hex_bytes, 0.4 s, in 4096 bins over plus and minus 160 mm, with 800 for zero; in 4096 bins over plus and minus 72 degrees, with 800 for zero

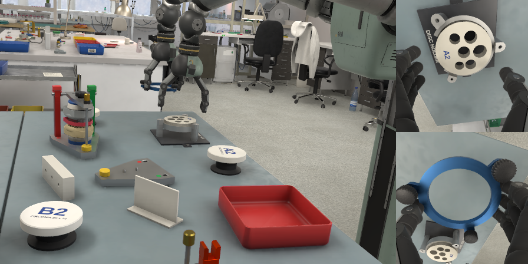R -100 266 1492, -1 100 0, 79 0 61, 102, tips 0 -63 145, 23 54 146, 0 57 147, -23 50 147. L -24 279 1280, -5 100 0, -99 -5 -10, 109, tips 0 64 145, 23 -63 146, 0 -63 146, -23 -63 146. Base. Camera 1241, 2 27 96, 100 -8 0

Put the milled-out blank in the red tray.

8008008008008008004FA80080080080080080080080080080080080081A81393F7FB80D80137380078381280083F80F80083F80F80083F80F800800800
